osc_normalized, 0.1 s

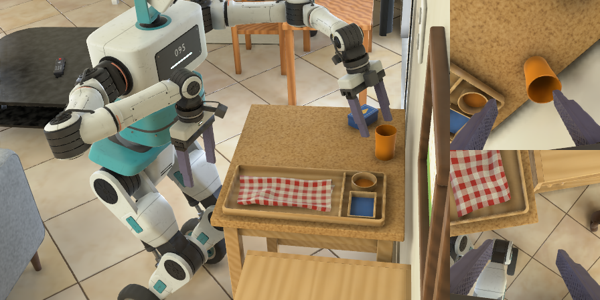R 340 -224 137, 0 0 -100, 3 -100 0, 97. L 660 171 123, 35 -6 -93, 31 95 5, 85. Base. Camera 1181 -1228 1125, -49 65 -58, 84 54 -10

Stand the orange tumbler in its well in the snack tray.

[-0.018, -0.013, 0.008, 0.000, -0.002, -0.013, -0.56, 0.005, 0.055, -0.004, -0.025, 0.008, 0.117, -0.33, 0.000, 0.000, 0.000]
